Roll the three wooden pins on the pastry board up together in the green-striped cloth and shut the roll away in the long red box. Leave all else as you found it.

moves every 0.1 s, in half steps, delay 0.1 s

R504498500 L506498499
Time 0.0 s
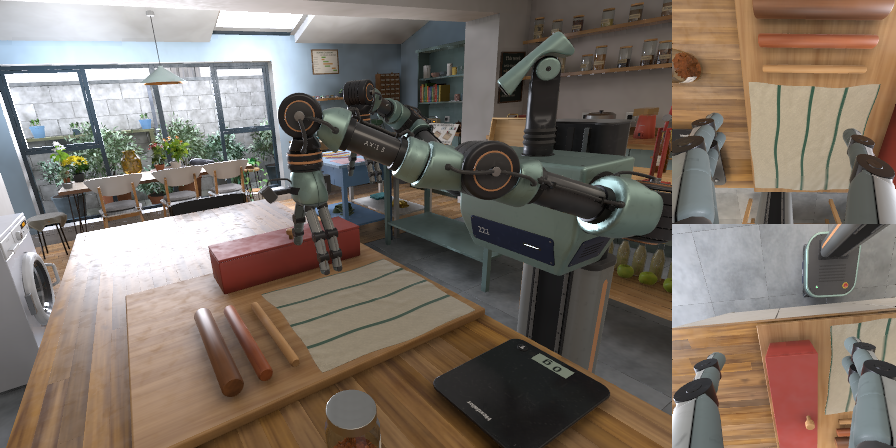C518 R517558533500600500545500411126t500425646i512574647m488574647e563527591 L485566410500600500455500589126t500575645i512426647m488426647e561534412

R504496500 L506496499
R504490500e500490498 L506490499e500494500
R504480500e498480500 L506482499e498486500
R504470498e496474500 L506474497e498476500
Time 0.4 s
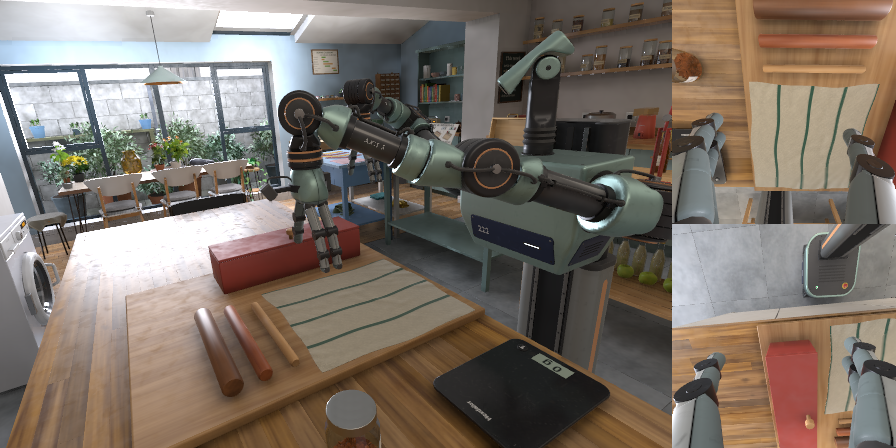C518 R517556533500600500545500411126t500425646i512574647m488574647e564526591 L486565410500600500455500589126t500575645i512426647m488426647e561533412

R502464498e496466500 L506464499e500466500
R502458500e500456498 L506458499e500458500
R504448500e509442495 L506450499e504450502
R504444500e511436493 L506444499e504446500
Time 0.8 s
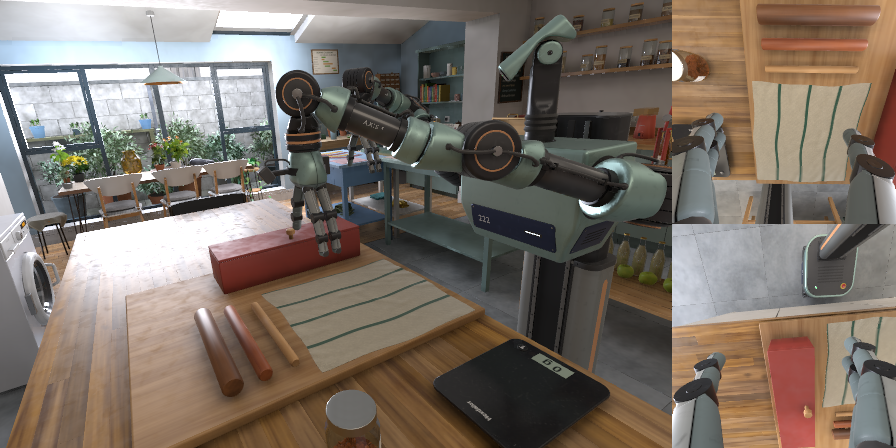C518 R517548534500600500545500411126t500425646i512574647m488574647e564518591 L485557410500600500455500589126t500575645i512426647m488426647e561526412

R504448498e506444495 L506448497e502450500
R504450498e502450498 L504450498e500454500
R502452500e500452498 L504452500e500454500
R502454500e498456500 L504454500e500456500
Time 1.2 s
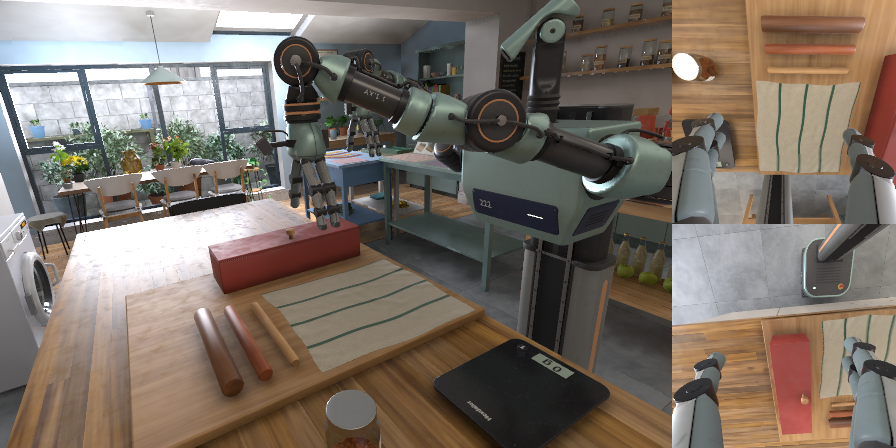C518 R517537533500600500545500411126t500425646i512574647m488574647e566506590 L486546409499600500455500589126t500575645i512426647m488426647e561515412

R504454500e498458500 L504454500e500456500
R506454499e498458500 L504454500e500456500
R504454500e498456500 L506454499e500456500
R504452500e500452498 L506452499e500456500
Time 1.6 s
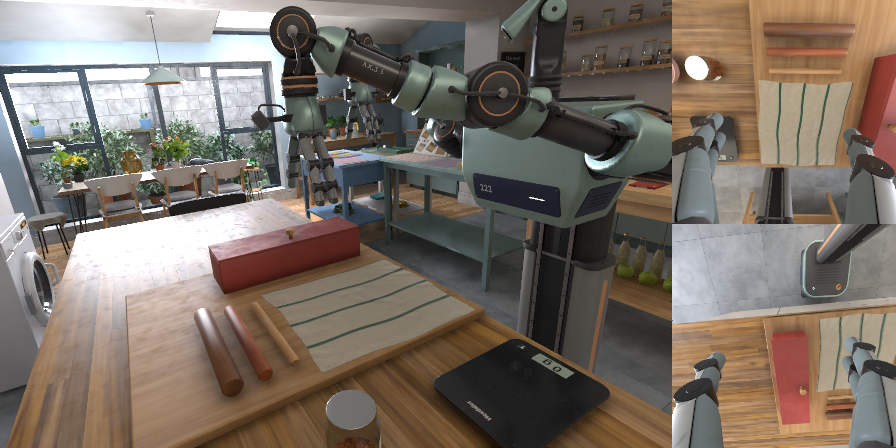C518 R517527533500600500545500411126t500425646i512574647m488574647e565496591 L485536410499600500455500589126t500575645i512426647m488426647e561505412

R504454498e500454498 L504454500e500456500
R504452500e500452498 L504454500e500456500
R504452500e500454498 L506452499e500454500
R504450500e502450498 L506450499e500454500
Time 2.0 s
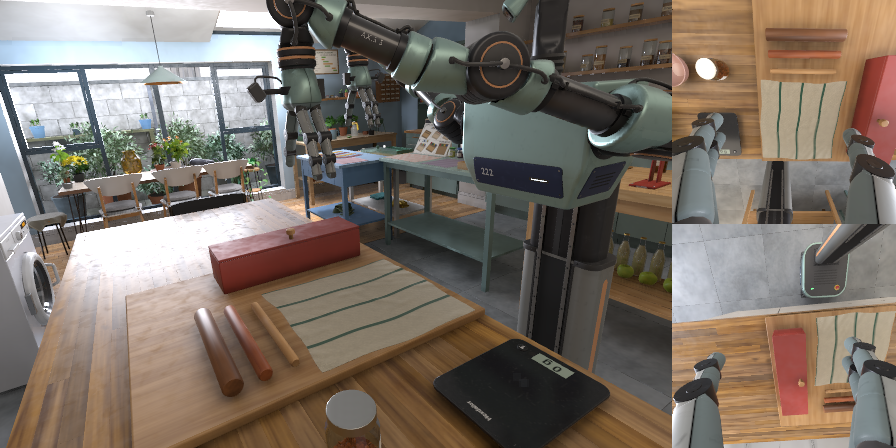C518 R517517533500600500545500411126t500425646i512574647m488574647e565486591 L485526410499600500455500589126t500575645i512426647m488426647e561495412

R504450500e502450498 L506450499e500454500
R504454500e498456500 L506454497e500456500
R504452498e498454500 L504454498e500454500
R504452498e500452498 L504452498e500454500
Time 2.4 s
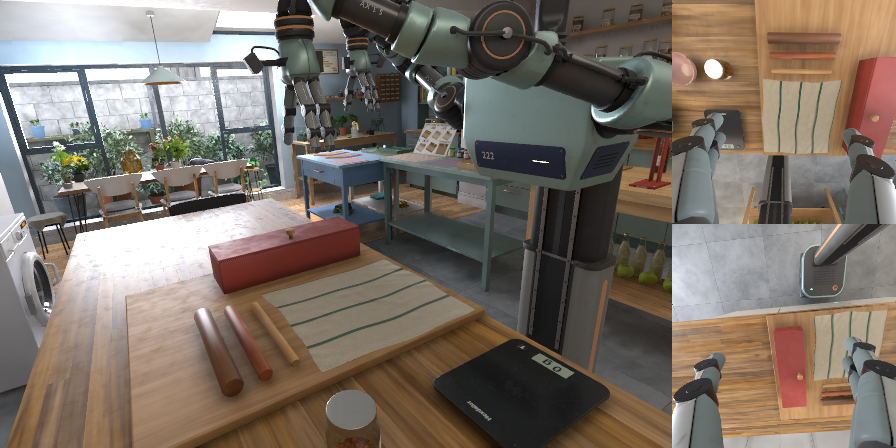C518 R517509533500600500545500411126t500425646i512574647m488574647e565476591 L486517410499600500455500589126t500575645i512426647m488426647e561485412

R504452500e498454500 L506452499e500456500
R504452500e498456500 L506452499e500456500
R504452500e498454498 L506454499e500456500
R504452500e500452498 L506452499e500454500
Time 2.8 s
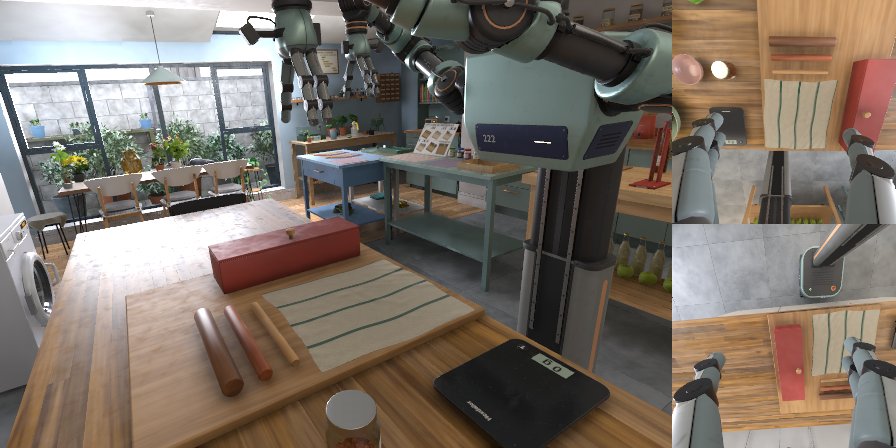C518 R517497533500600500545500411126t500425646i512574647m488574647e565467591 L485506410499600500455500589126t500575645i512426647m488426647e561476412

R504458500e494462501 L506458499e500458500
R504464500e487474506 L506464499e498466500
R504470500e487480506 L506472499e496476498
R504482498e494486501 L506482499e498486498
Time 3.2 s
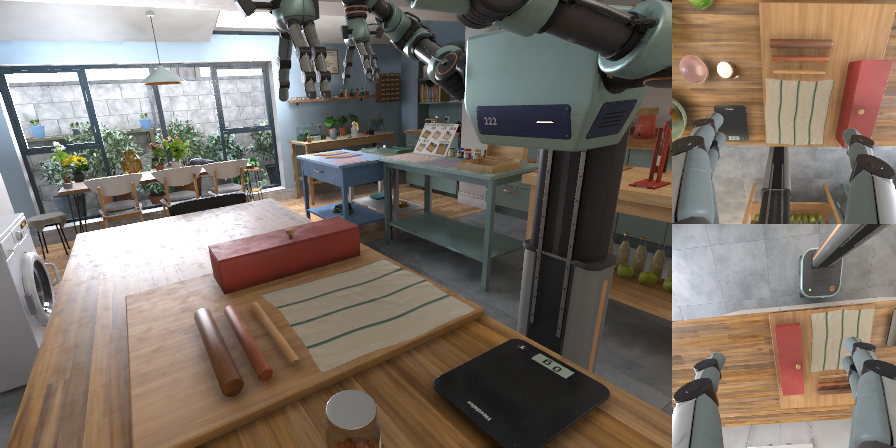C518 R517490533500600500545500411126t500425646i512574647m488574647e564458591 L485498410500600500455500589126t500575645i512426647m488426647e561466412

R502490500e500488498
R504494500e502494498 Le500496500
hold
L508498497
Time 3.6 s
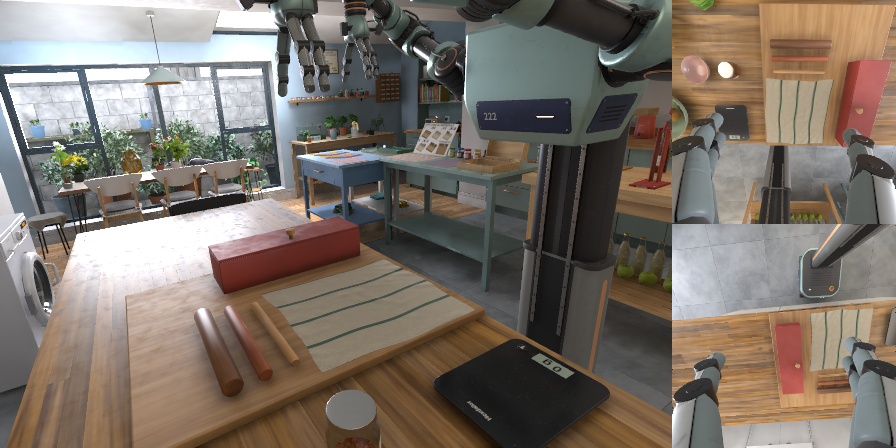C518 R517488533500600500545500411126t500425646i512574647m488574647e563457591 L485496410500600500455500589126t500575645i512426647m488426647e561464412

hold
Rt500501500i500499500m500499500 Lt500498500i500502500m500502500
R501498494498500500500t500510500i500490500m500490500 L506500495502500500500t500490500i500510500m500510500
R496500486494500499500t500512500i500488500m500488500 L505506487504502502500t500488500i500512500m500512500e495510491
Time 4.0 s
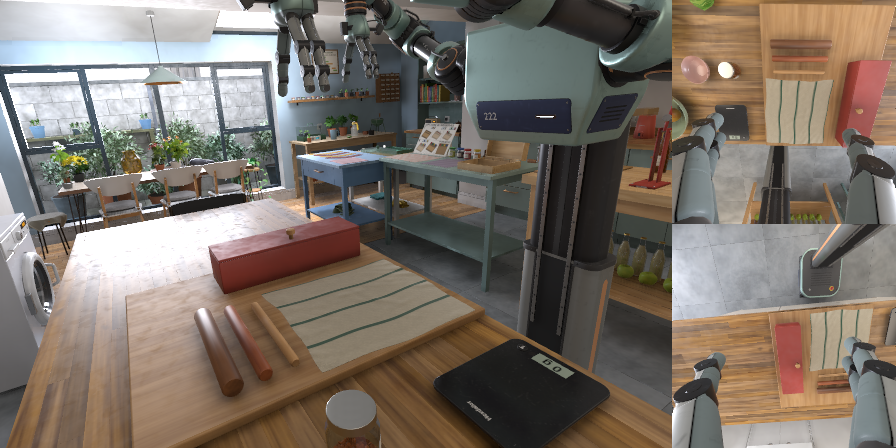C518 R517488533500600500545500411126t500425646i512574647m488574647e563457591 L485496410500600500455500589126t500575646i512426647m488426647e561464412

R487500473485500496500t500511500i500489500m500489500 L503514473508502501500t500489500i500511500m500511500e494524479
R477500458475500493500t500508499i500490499m500490499 L501526460514502500500t500492500i500511500m500511500
R463504442467502492500t500507500i500489500m500489500 L500536446518504502500t500493500i500511500m500511500
R454508431461502492500t500506500i500489500m500489500 L499544436521506504500t500494500i500511500m500511500
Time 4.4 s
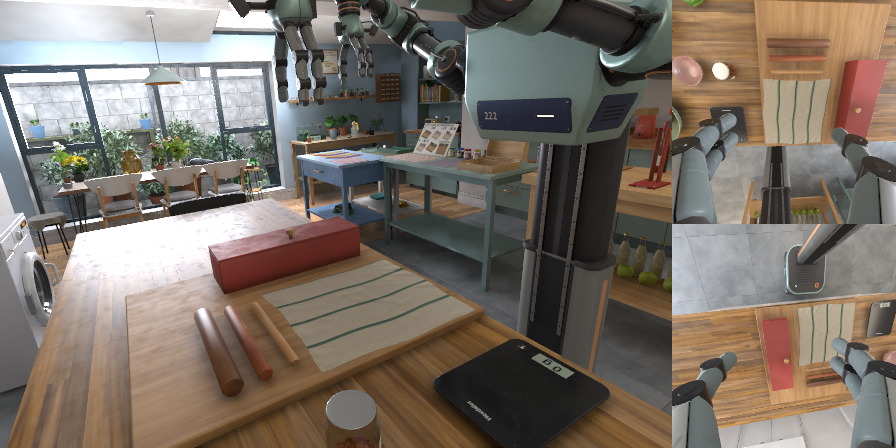C518 R513488526504599486545486412102t500439646i512558647m488558647e562454590 L484500404499600508457493590101t500561646i512442647m488442647e560467408

R449510427459502493500t500506500i500488500m500488500 L502546431521506506500t500494500i500511500m500511500
R449512427457502495500t500507500i500489500m500489500 L508546433519506508500t500494500i500511500m500511500
R448516427455502497500t500507500i500489500m500489500 L512548432517506508500t500493500i500511500m500511500
R448520431456504499500t500508500i500488500m500488500 L515544434515506510500t500492500i500511500m500511500
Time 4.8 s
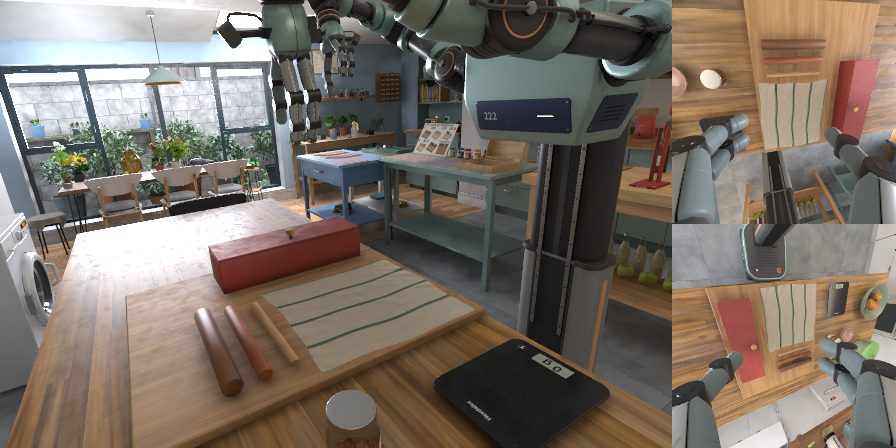C518 R501491510510590457542457420081t500447646i512545647m488545647e556452587 L484511389495597522461478590081t500553646i512455647m488455647e559479396

R448524433456506499500t500509500i500488500m500488500 L519542433513508511500t500491500i500512500m500512500
R450530433454506499500t500509500i500488500m500488500 L523546433513508511500t500491500i500512500m500512500
R451534437454510501500t500509500i500488500m500488500 L525542433512506513500t500491500i500512500m500512500
R453540441456512503500t500509500i500489500m500489500 L527544433510506513500t500491500i500512500m500512500
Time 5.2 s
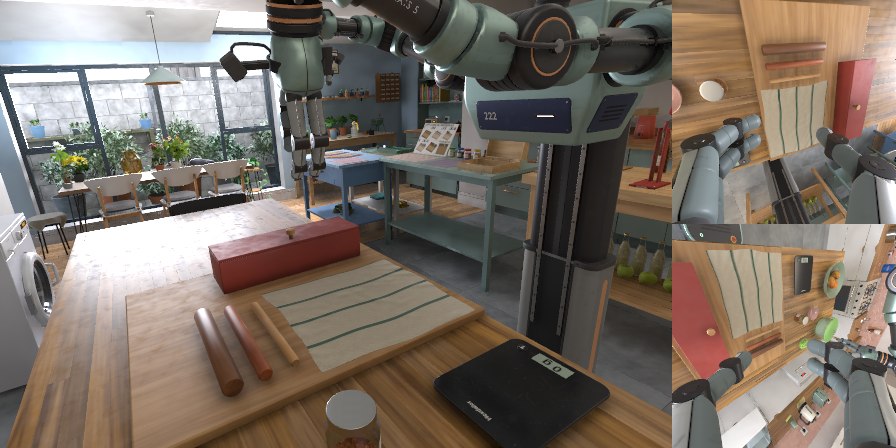C518 R489497495509571430538433436058t500457646i512532647m488532647e548456585 L487520375490594532468466588058t500543646i512468647m488468647e562491386

R458544446456516505500t500512500i500494500m500494500 L533542434508506513500t500489500i500506500m500506500
R463546454458518505500t500512500i500495500m500495500 L535538438506508515500t500488500i500505500m500505500
R467550461458522505500t500512500 L541540437504508516500t500487500
R472550469462526504500t500504499i500495499m500495499 L541538439502508514500t500496499i500505499m500505499
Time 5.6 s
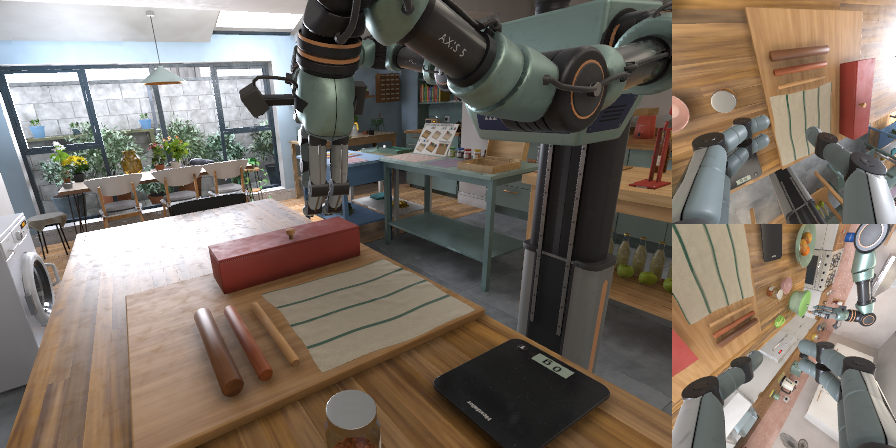C518 R478506484498546411533416456037t500469646i512523647m488523647e542468586 L493530362481591538477459588037t500531646i512477647m488477647e568504377

R477550474464528504500t500501500i500499500m500499500e495588513 L543536439500508514500t500498500i500501500m500501500
R480550482468530506500t500504499i500498499m500498499e505598509 L546534440498508514500t500497500
R484544486472534505500t500512497i500494498m500494498e511594507 L550536444496506515500t500496500i500499500m500499500
R487540491476536503500t500504500i500501500m500501500e517586504 L552534446495508513500
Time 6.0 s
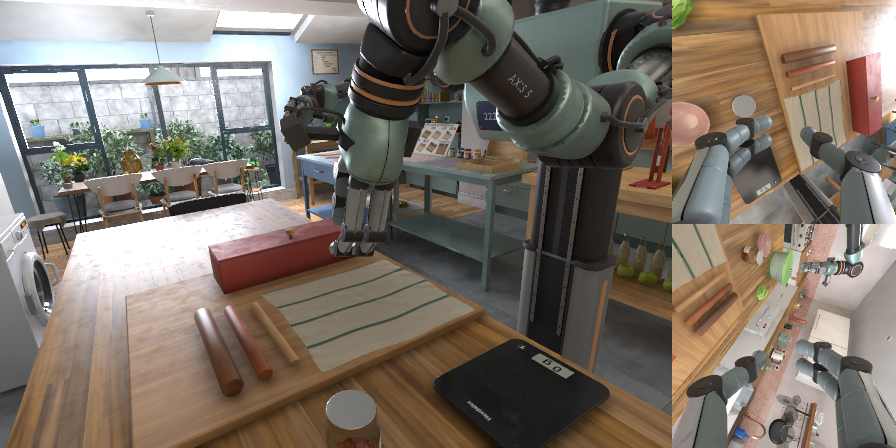C518 R472517478477521405528408473029t500474645i512520646m488520646e541489589 L501538349474589538487458590030t500526646i512479647m488479647e576515369

R490538499480536502500e522582501 L554534448493508513500
R492536503482536502500e530590497 L555532450491508511500
R493534507486538500500 L557532451489508511500
R493530509490540497500 L559530453489508509500
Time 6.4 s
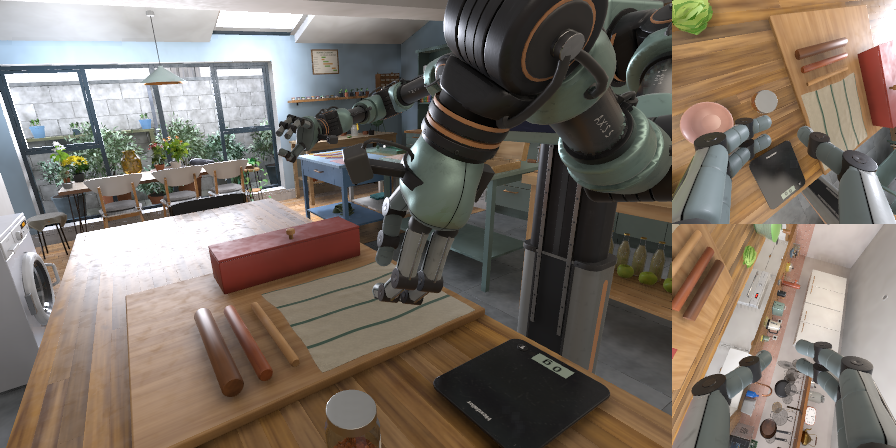C518 R468526477453507412523405480026t500478645i512521646m488521646e546508589 L512545338468588535496462592028t500524646i512478647m488478647e587525362

R493528513491540495500i500501500m500501500 L561532455487508508500
R494528515493538495500 L563532455485508508500
R494526515497536492500 L564530459485508506500
R494526517499536490500 L566530460484510504500
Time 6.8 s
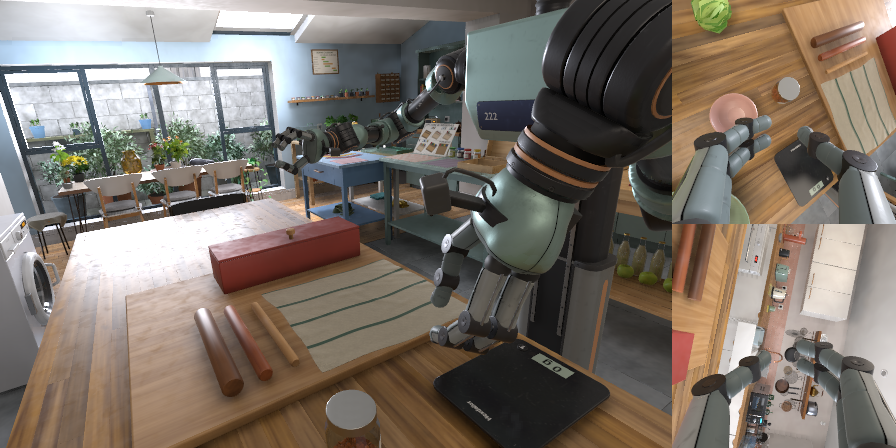C518 R465532480430505429513403480028t500477645i512522646m488522646e554528585 L525552328465589527503472596028t500524646i512478647m488478647e601532357

R494528519500536486500 L564528463482510502500
R494530519502534484500 L566528464482508500500
R496530515506530481500 L565526467482506500500
R495534513505530477500 L567528466480506498500
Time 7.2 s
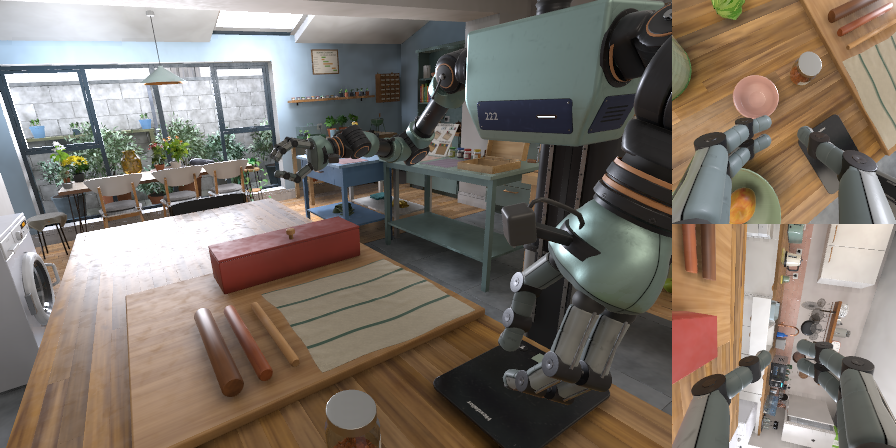C518 R462539484415514449498403478028t500477645i512522646m488522646e562545575 L538559320465592518510485598028t500524646i512478647m488478647e615537353

R499538510507526473500 L567526466479508496500
R503538506507522471500 L565524469481508494500
R504540502508520467500 L565524470479508492500
R507542495508516465500 L565524470479508492500
